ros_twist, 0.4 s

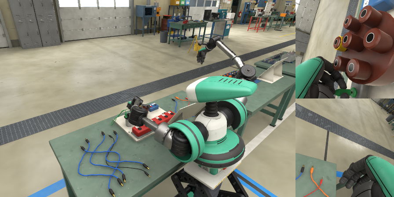R 519 -495 462, 1 0 -100, 92 -39 1, 27, tips 15 26 124, 21 68 126, 4 68 125, -12 69 122, -28 71 109. L 733 46 58, 26 28 -92, -79 61 -4, 1, tips 16 -35 106, 19 -57 109, 6 -45 63, -10 -43 56, -22 -42 51. Base. Camera -349 776 917, 67 -56 -48, -63 -78 4

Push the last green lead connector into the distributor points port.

right_twist: {linear: {x: 0.000, y: 0.000, z: 0.000}, angular: {x: 0.00, y: 0.00, z: 0.00}}
right_gripper: {position: 0.028}
right_thumb: {thumb_x: 0.000, thumb_y: 0.000, thumb_z: 0.000}
right_index: {index_x: 0.000, index_y: 0.000, index_z: 0.000}
right_middle: {middle_x: 0.000, middle_y: 0.000, middle_z: 0.000}
right_ring: {ring_x: 0.000, ring_y: 0.000, ring_z: 0.000}
right_little: {little_x: 0.000, little_y: 0.000, little_z: 0.000}
left_twist: {linear: {x: 0.001, y: 0.000, z: -0.006}, angular: {x: 0.00, y: 0.00, z: 0.03}}
left_gripper: {position: 0.000}
left_thumb: {thumb_x: 0.001, thumb_y: -0.009, thumb_z: -0.006}
left_index: {index_x: 0.001, index_y: 0.010, index_z: -0.006}
left_middle: {middle_x: 0.000, middle_y: 0.000, middle_z: 0.000}
left_ring: {ring_x: 0.000, ring_y: 0.000, ring_z: 0.000}
left_little: {little_x: 0.000, little_y: 0.000, little_z: 0.000}
cmd_vel: {linear: {x: 0.000, y: 0.000}, angular: {z: 0.000}}
